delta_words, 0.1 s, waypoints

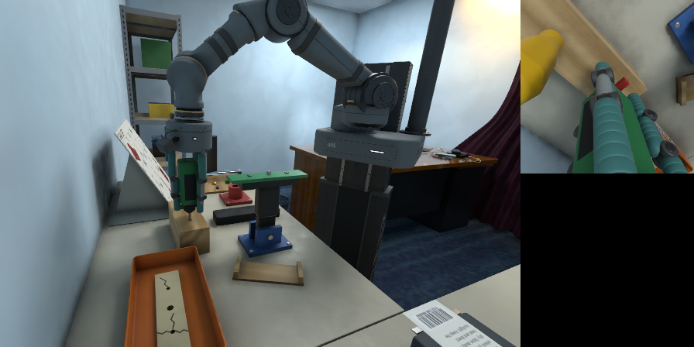R -158 253 574, -2 100 1, 90 1 44, 48. Base. Camera 1169, 1 28 96, 100 -5 0

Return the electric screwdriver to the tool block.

R near 1 tipaway 0 open 27 B500500500
